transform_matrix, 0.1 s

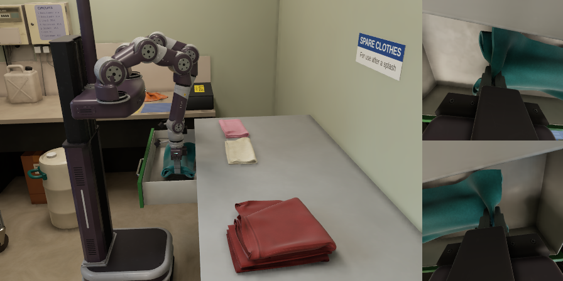R 291 -74 742, 0 1 -100, 0 -100 -1, 12. L 286 195 741, -1 -1 -100, 0 -100 1, 10. Base. Camera 402 -1639 1534, 3 92 -38, 100 -4 -2
right matrix: 1.000 -0.002 -0.003 0.291 -0.002 -1.000 0.014 -0.074 -0.003 -0.014 -1.000 0.742; gripper: 0.012
left matrix: 1.000 0.000 -0.009 0.286 0.000 -1.000 -0.014 0.195 -0.009 0.014 -1.000 0.741; gripper: 0.010
base: 0.000 0.000 0.000

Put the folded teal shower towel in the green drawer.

right matrix: 1.000 -0.002 -0.004 0.290 -0.002 -1.000 0.000 -0.076 -0.004 0.000 -1.000 0.724; gripper: 0.006
left matrix: 1.000 0.002 -0.006 0.287 0.002 -1.000 -0.001 0.197 -0.006 0.001 -1.000 0.723; gripper: 0.006
